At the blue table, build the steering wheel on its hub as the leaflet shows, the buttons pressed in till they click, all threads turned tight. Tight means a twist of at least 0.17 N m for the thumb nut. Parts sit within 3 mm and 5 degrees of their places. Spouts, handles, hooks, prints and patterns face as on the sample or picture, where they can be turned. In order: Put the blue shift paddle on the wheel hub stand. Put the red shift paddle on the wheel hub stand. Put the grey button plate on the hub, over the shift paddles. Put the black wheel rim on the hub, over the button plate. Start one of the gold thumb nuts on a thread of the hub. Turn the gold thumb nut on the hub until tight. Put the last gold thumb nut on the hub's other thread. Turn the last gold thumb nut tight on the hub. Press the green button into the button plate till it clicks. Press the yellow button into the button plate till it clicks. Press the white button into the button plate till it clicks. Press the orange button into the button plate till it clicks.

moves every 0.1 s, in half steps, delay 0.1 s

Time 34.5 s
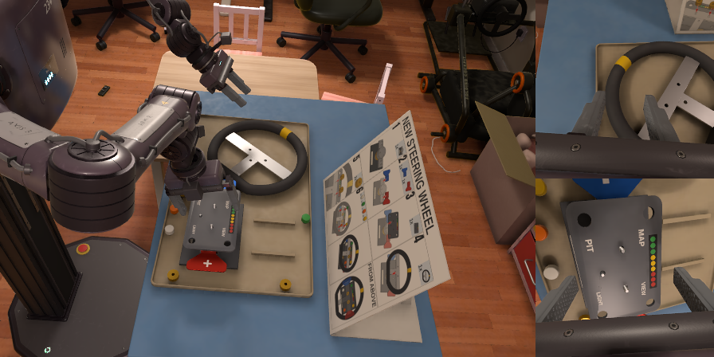C549 R484706402527596499596473496110e455609336 L500702491573567487482500402044e407626561

R508482433513530488500e449496433 L506524464521516532500
R515482421520546480500 L504524465524520537500
R513484422527556476500 L502522469522522538500e599530449
R512486427531560475500 L501522470521522539500
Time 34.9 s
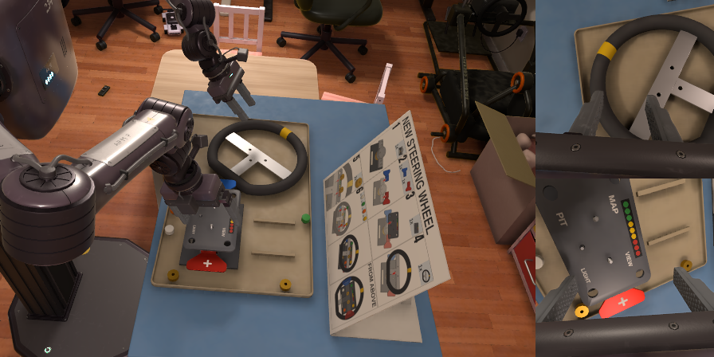C549 R486702389536593501590465473110e444609322 L502707484555583489469509405048e423635555

R513488432536558474500 L499522471519524540500
R513488432539556475500 L499524471516524540500e589504432
R512488430540554476500 L497524472515524538500e585486429
R512488430543554477500 L499522471512524538500e580474426
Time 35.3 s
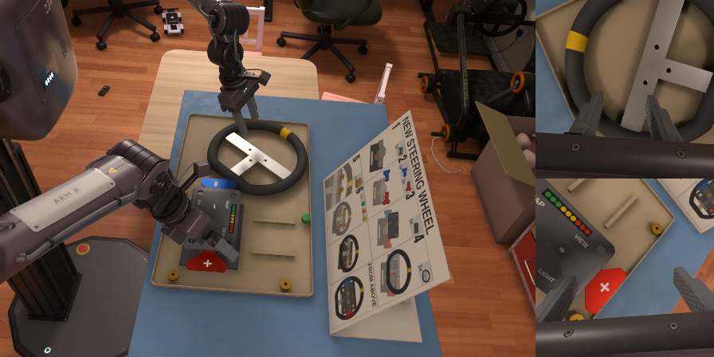C549 R490700374554584504560464429110e421615306 L503713477527596494450509414048e443638542

R513486429547550476500 L502524472509522533500e566476428
R512484427547546476500 L504526475506516525500e551484434
R511484426539538482500 L501524484505510514500e530492456
R510486431530526486500 L501518494e515496477
